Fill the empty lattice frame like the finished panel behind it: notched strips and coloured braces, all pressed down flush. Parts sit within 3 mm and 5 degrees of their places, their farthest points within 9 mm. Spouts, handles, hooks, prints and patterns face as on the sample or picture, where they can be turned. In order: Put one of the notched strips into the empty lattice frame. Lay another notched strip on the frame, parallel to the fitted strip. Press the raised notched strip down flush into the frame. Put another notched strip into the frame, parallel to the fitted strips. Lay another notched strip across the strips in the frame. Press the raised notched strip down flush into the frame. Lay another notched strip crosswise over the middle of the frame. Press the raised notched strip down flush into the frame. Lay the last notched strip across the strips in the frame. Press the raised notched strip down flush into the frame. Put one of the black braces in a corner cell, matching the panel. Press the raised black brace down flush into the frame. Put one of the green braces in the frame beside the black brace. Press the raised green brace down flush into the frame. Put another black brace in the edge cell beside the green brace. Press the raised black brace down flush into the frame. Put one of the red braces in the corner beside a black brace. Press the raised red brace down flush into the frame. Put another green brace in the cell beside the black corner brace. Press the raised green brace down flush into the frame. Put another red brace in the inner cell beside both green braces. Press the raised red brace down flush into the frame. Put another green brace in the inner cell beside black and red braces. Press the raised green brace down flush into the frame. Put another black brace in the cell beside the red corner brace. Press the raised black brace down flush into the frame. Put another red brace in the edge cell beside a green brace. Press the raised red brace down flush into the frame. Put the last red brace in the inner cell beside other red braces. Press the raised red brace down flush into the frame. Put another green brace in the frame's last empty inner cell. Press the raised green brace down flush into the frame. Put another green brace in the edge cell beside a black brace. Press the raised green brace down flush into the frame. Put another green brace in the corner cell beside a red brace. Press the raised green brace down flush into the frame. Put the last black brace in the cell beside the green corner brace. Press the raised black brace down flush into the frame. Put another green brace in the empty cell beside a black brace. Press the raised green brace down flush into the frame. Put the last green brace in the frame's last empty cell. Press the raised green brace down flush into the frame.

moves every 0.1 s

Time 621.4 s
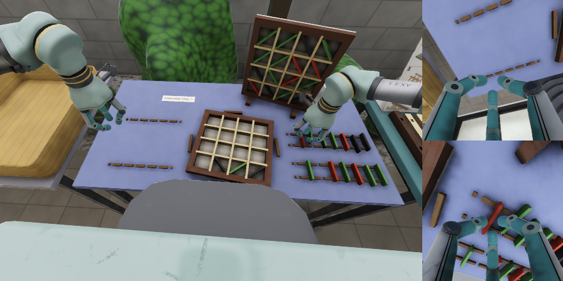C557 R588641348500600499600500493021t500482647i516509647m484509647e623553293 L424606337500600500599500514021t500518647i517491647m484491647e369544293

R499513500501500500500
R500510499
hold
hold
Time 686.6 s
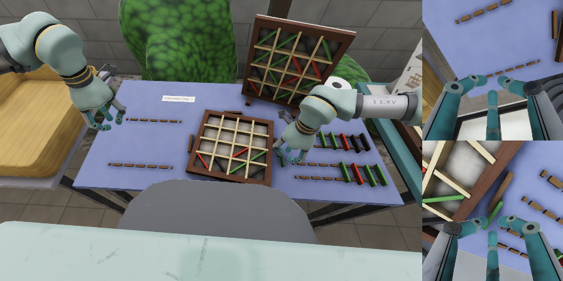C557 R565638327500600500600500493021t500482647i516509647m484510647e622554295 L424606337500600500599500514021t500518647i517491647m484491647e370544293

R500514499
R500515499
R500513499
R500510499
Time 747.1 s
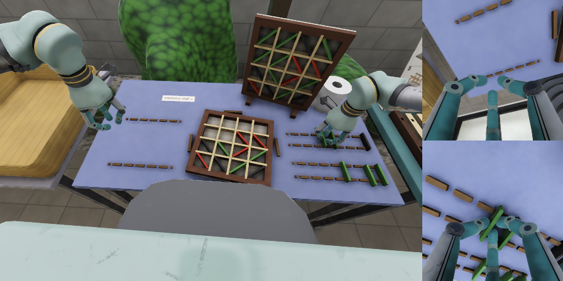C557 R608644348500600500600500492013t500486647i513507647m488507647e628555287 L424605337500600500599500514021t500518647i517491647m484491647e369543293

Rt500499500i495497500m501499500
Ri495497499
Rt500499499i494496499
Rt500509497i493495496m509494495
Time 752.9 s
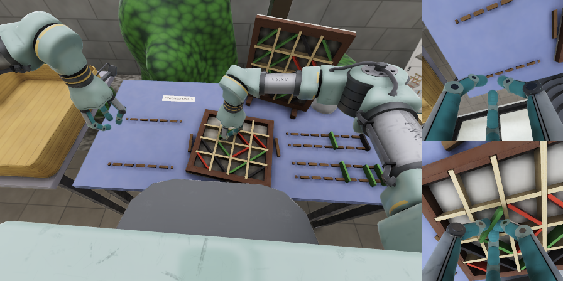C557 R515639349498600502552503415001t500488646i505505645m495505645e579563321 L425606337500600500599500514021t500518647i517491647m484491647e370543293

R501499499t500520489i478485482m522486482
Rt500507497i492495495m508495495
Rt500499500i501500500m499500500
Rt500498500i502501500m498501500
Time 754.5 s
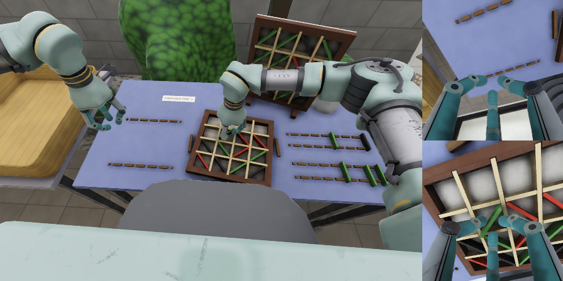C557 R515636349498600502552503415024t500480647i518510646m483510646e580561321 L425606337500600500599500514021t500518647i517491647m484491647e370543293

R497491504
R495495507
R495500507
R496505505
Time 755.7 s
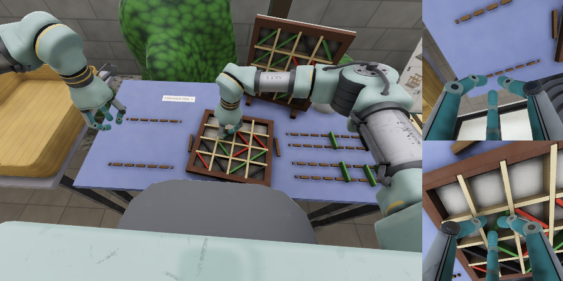C557 R513640353498600502552503415021t500480647i515509645m485509645e576563322 L425606337500600500599500514021t500518647i517491647m484491647e370543293

Ri503502503m496501503
Rm496502503
Ri504503503
Rm495502503
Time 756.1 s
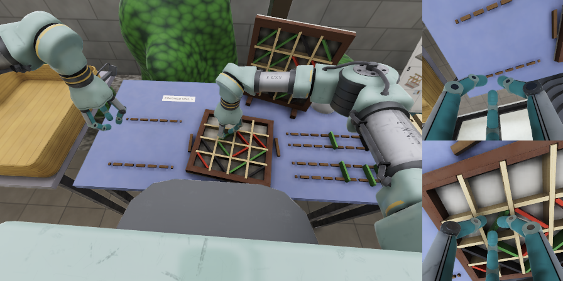C557 R513640353498600502552503415021t500480647i515509646m485509646e576563322 L425606337500600500599500514021t500518647i517491647m484491647e370543294

Ri505503503m495503503
R502506498i505504503m494503503
R502500498i506504503
R503491497500499500500
R506480496500498500500i507504503m493503503
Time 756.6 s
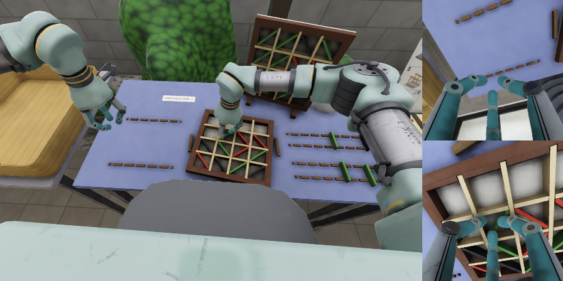C557 R513639352499600502553502415024t500480647i517510647m483510647e576563322 L425606337500600500599500514021t500518647i517491647m484491647e370543293

R514474492500496500500t500502500i501500501m499500501
R526475488500493500500i496498499m504498499
R538484483500489500500i495497498m505498498
R548492481500486499500
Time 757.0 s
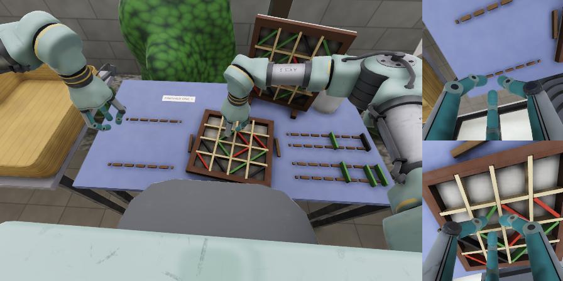C557 R520632349499600502558503419023t500481647i517510648m482510648e584557320 L425606337500600500599500514021t500518647i517491647m484491647e370543293

R554497481499484499500
R557498482499484500500
R559499484499484500500
R560499486500484500500
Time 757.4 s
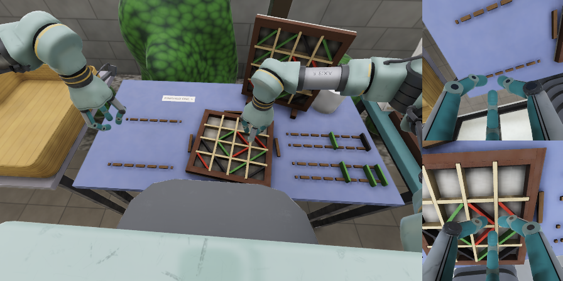C557 R538632343499600501572502430021t500482647i516509647m484509647e600554313 L425606337500600500599500514021t500518647i517491647m484491647e370543293

R561499488500483500500
R562499490500483499500
R562499493499483499500
R563499495499484499500
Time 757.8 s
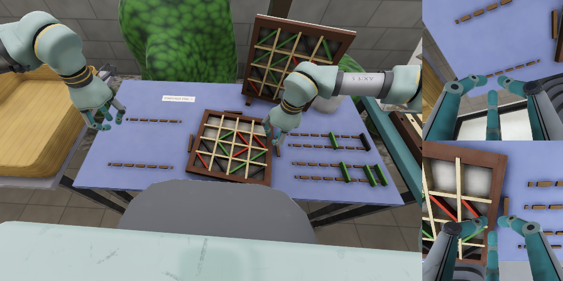C557 R557632340499600501584501446021t500482647i516509647m484509647e614551303 L424606337500600500599500514021t500518647i517491647m484491647e369543293

R564499497500484500500
R565499499500484500500
R567499501500483500500
R568500503500483499500
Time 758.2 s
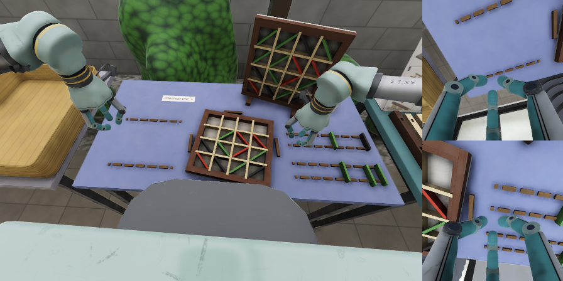C557 R578632340499600500592501462021t500482647i516509647m484509647e625549292 L424606337500600500599500514021t500518647i517491647m484491647e369543293

R568502505500483499500
R569505508500483499500
R568508510500484499500
R567512511500484499500
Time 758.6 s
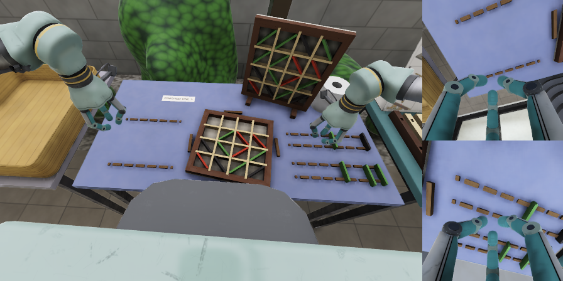C557 R601633343499600500598501480021t500482647i516509647m484509647e630549284 L424606337500600500599500514021t500518647i517491647m484491647e369543293

R558512510500486499500
R545510508500489499500
R529505506
R514502502
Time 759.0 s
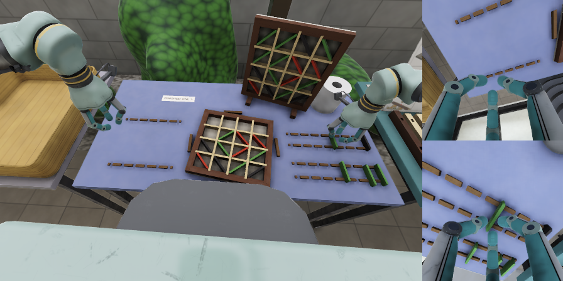C557 R617637346500600500600500493021t500482647i516509647m484509647e631551282 L424606337500600500599500514021t500518647i517491647m484491647e369543293

R505499500501499500500
hold
hold
hold
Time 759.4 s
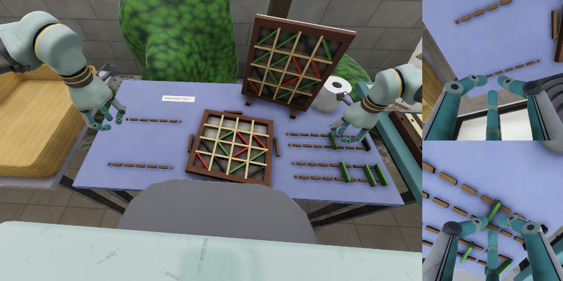C557 R619637346500600500600500494021t500482647i516509647m484509647e632551282 L424606337500600500599500514021t500518647i517491647m484491647e369543293

hold
hold
R498499500
hold
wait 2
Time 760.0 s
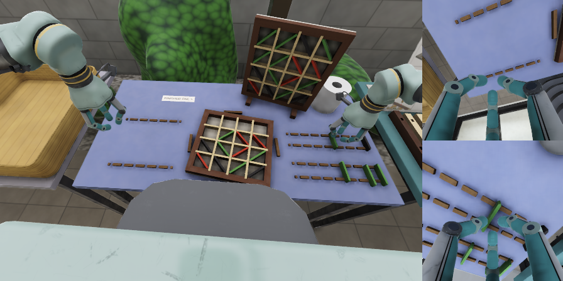C557 R618638346500600500600500494021t500482647i516509647m484509647e631551282 L424606337500600500599500514021t500518647i517491647m484491647e369543293

hold
R499503498
R499508498499499500500
R499513498
R499515498
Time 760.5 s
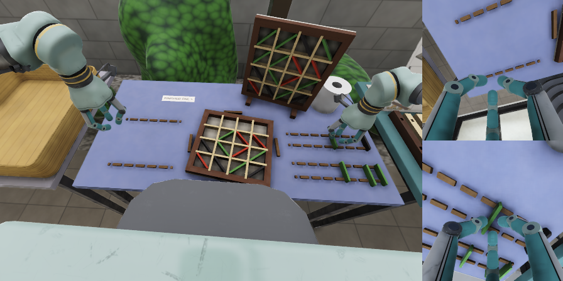C557 R618641346500600499600500494021t500482647i516509647m484509647e631552283 L424606337500600500599500514021t500518647i517491647m484491647e369543293

R499514498
R499510499
hold
hold
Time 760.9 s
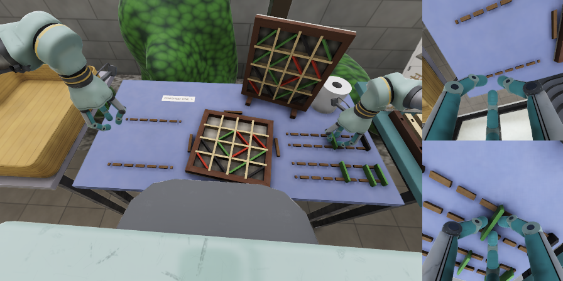C557 R618644346500600499600500494021t500482647i516509647m484509647e630554284 L424606337500600500599500514021t500518647i517491647m484491647e369543293

hold
Rt500505500i496498500m504498500
Rt500506500i496497500m504497500
Rt500506500i496497500m504497500
Rt500506500i495497500m505497500
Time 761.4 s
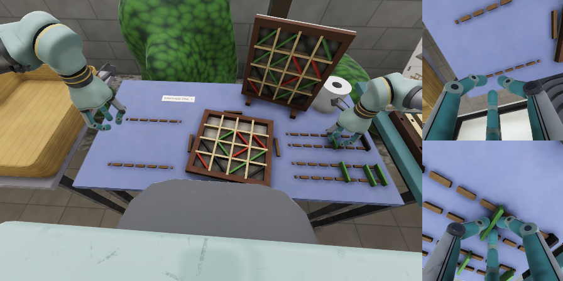C557 R618644346500600499600500494013t500486647i513508647m487508647e630554284 L424606337500600500599500514021t500518647i517491647m484491647e369543293

Rt500501499i499500500m505497500
Rm505497500
Rm506496499
Rt500509496i492494495m507495495
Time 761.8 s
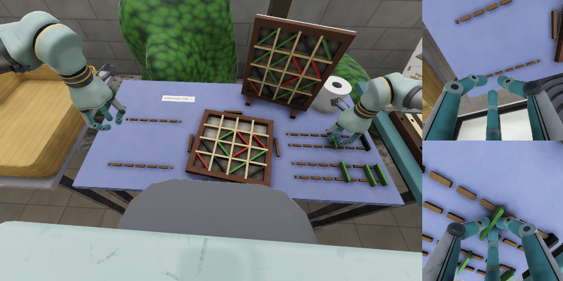C557 R618644346500600499600500494010t500486647i512508647m491506648e630554284 L424606337500600500599500514021t500518647i517491647m484491647e369543293

Rt500520490i479487486m518488486
Rt500528483i470482476m527482475
Rt500529481i472482475m528481473
Rt500528482m527481474
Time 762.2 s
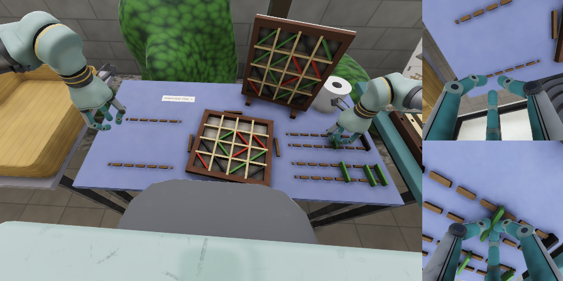C557 R618644346500600499600500494002t500489646i505506644m495506645e630554284 L424606337500600500599500514021t500518647i517491647m484491647e369543293

hold
hold
R500493499
R500485499
R499474498
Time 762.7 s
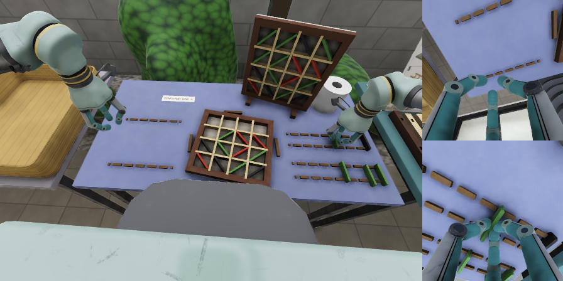C557 R618643346500600499600500494002t500489646i505506644m495506645e630554283 L424606337500600500599500514021t500518647i517491647m484491647e369543293

R495468497500501500500
R485469493500503500500
R472476489500506500500
R456485484500508500500e499491501
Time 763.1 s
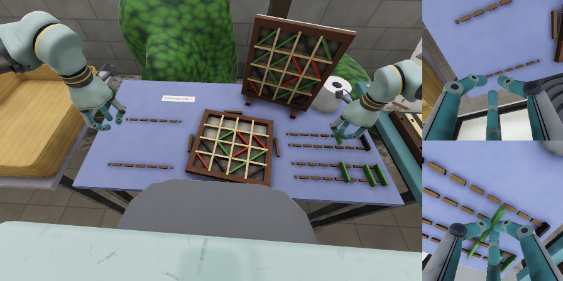C557 R614634345500600500600500492002t500489646i505506644m495506645e632549281 L424606337500600500599500514021t500518647i517491647m484491647e369543293

R443492481500511500500e496493506
R436497480500512500500
R433499481500513500500
R434499482500513500500
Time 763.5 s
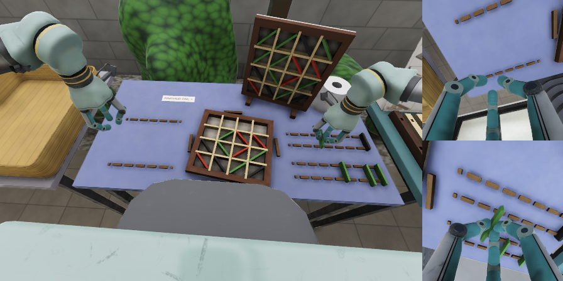C557 R595632339500600500598500479002t500489646i505506644m495506645e630547284 L424606337500600500599500514021t500518647i517491647m484491647e369543293

R435499484500513501500
R436498487500513501500
R437499489500513501500
R438499492500513501500
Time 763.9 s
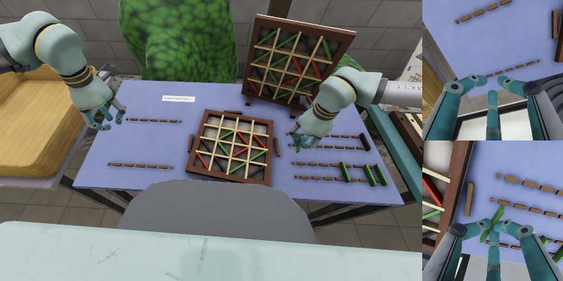C557 R574632335500600500594500465002t500489646i505506644m495506645e625549292 L424606337500600500599500514021t500518647i517491647m484491647e369543293

R440499494500513501500
R441499497500513501500
R442498499500513501500
R443499501500514500500
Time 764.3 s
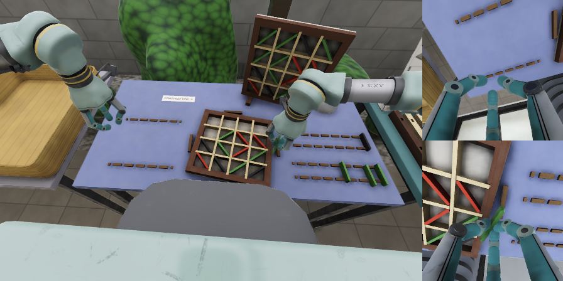C557 R554632334499600500588501452002t500489646i505506644m495506645e615552302 L424606337500600500599500514021t500518647i517491647m484491647e370543293

R444499504500514500500
R445499506501513500500
R446499508501513501500
R448498511501513501500
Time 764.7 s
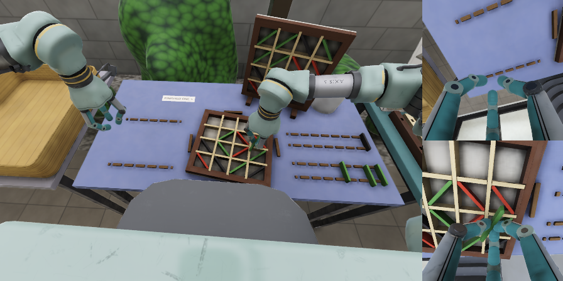C557 R536632336499600500580501439002t500489646i505506644m495506645e601555312 L425606337500600500599500514021t500518647i517491647m484491647e370543293

R449499513500513501500
R450499516500513501500
R452500517500513500500
R453501520501513500500
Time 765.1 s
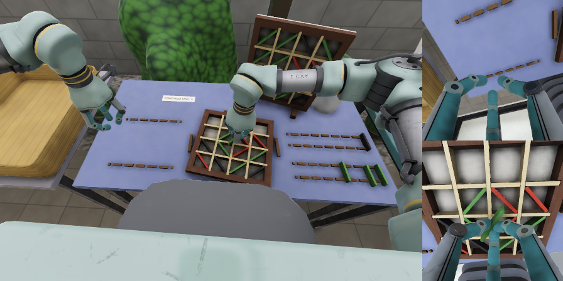C557 R520632341499600500570501428002t500489646i505506644m495506645e586558319 L425606337500600500599500514021t500518647i517491647m484491647e370543293

R454503522501513500500
R456505524501512501500
R460505524501511501500
R469504520501509501500
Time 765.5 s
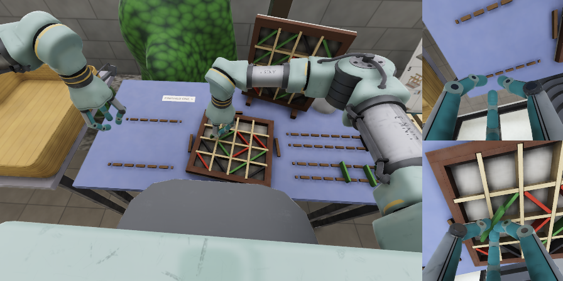C557 R505634349499600501559501419002t500489646i505506644m495506645e570560323 L425606337500600500599500514021t500518647i517491647m484491647e370543293

R479503514501507500500
R489502507
hold
hold
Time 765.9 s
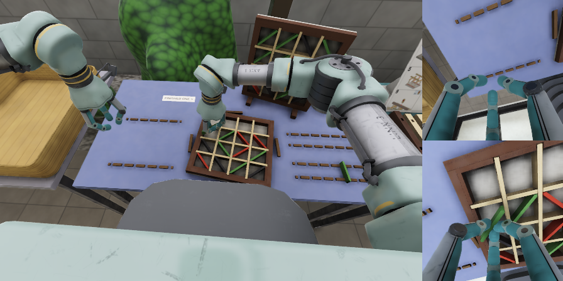C557 R499635353499600501554502416002t500489646i505506644m495506645e563561324 L425606337500600500599500514021t500518647i517491647m484491647e370543293

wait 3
R502498499
hold
hold
R502499499
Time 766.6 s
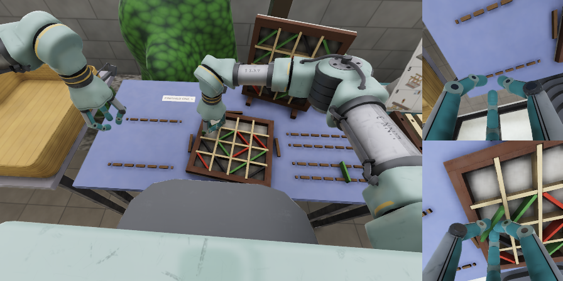C557 R499635353499600502554502416002t500489646i505506644m495506645e564561324 L425606337500600500599500514021t500518647i517491647m484491647e370543293

hold
hold
R501503499
R501506499501500501500
R501508499
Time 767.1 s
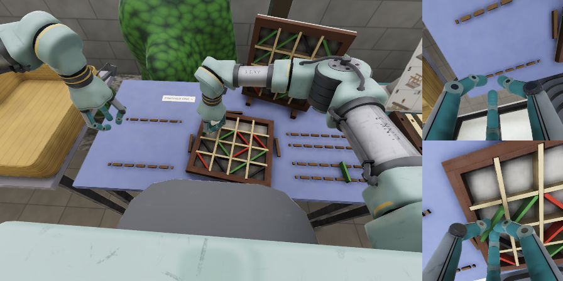C557 R500637353499600502554502416002t500489646i505506644m495506645e564562324 L425606337500600500599500514021t500518647i517491647m484491647e370543293

R502507499
R501506499
R501505499
R501505498
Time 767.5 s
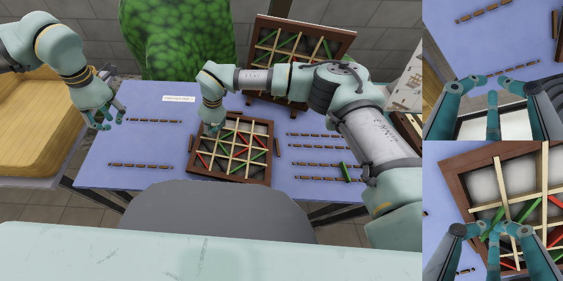C557 R500639353498600502554503416002t500490646i505507644m495506645e564564324 L425606337500600500599500514021t500518647i517491647m484491647e370543293

R501505498
hold
R501503499
hold
hold
